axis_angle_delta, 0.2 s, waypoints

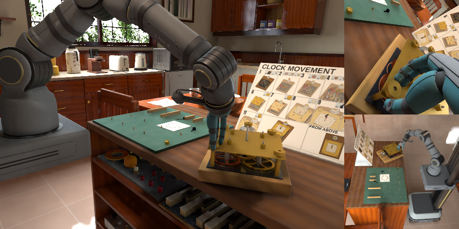R 372 -365 98, 0 0 -100, 91 41 0, 31, tips 13 17 104, 20 61 105, 6 62 105. Base. Camera -99 -719 323, 65 71 -26, 74 -67 1

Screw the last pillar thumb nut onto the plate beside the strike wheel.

position: -0.1 0.7 0.0; rotation: 0.00 0.00 1.00 6.2; gripper: 3.1; thumb: 0.0 0.0 0.0; index: 0.0 0.0 0.0; middle: 0.0 0.0 0.0
base: 0.0 0.0 0.0
